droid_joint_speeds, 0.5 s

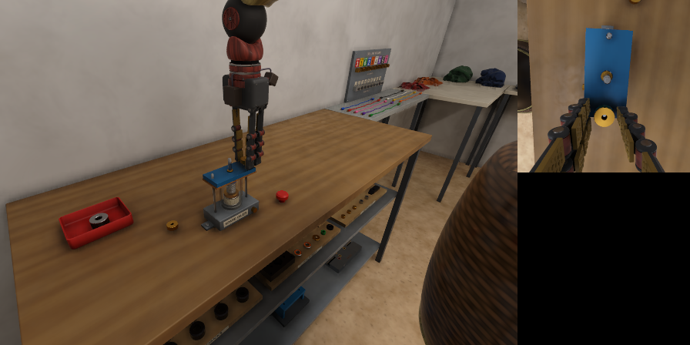R joints -27 23 38 84 0 34 -83, 548 266 150, 1 0 -100, 94 35 0, 34. Torso joints 376. Camera 52 501 409, 77 -42 -49, -47 -88 1

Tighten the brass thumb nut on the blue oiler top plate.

[0.00, 0.01, 0.00, -0.01, 0.00, 0.01, -0.11, 0.93, 0.000]
